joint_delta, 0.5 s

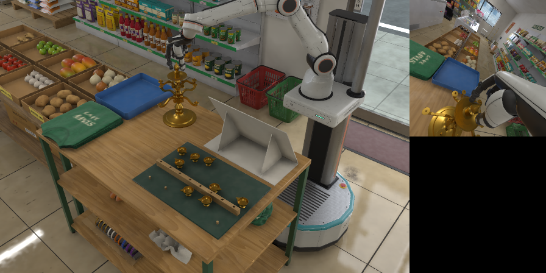R joints 40 29 77 -57 72 58, 521 -530 1131, 1 0 -100, -23 -97 0, 6, tips 1 47 177, 42 84 178, 9 63 99, -14 58 88, -31 57 79. Torso joints 585. Base. Camera 1700 792 2041, -57 -55 -61, -69 73 -1

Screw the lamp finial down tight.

R500500500500500500494t513509499i492490497m500500500r500500500l501501500 B500500500
